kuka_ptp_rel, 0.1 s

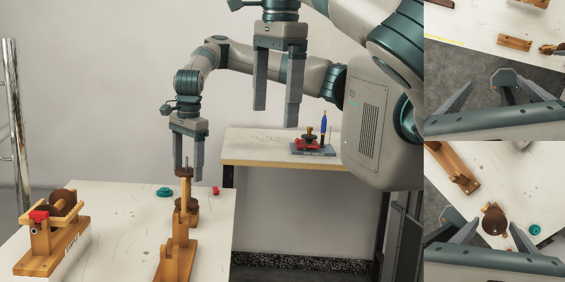R joints 103 46 -106 119 -85 80 -137, 528 -226 1008, 0 0 -100, 47 -88 0, 88. L joints 121 44 -80 120 -54 105 -90, 424 200 1278, 0 0 -100, 13 -99 0, 128. Torso joints 744. Base. Camera 697 1009 1461, -18 -94 -28, -98 18 3

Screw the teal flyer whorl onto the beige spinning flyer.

R: PTP_REL {A1 1.69, A2 0.73, A3 0.93, A4 -0.61, A5 2.02, A6 1.72, A7 -0.34}
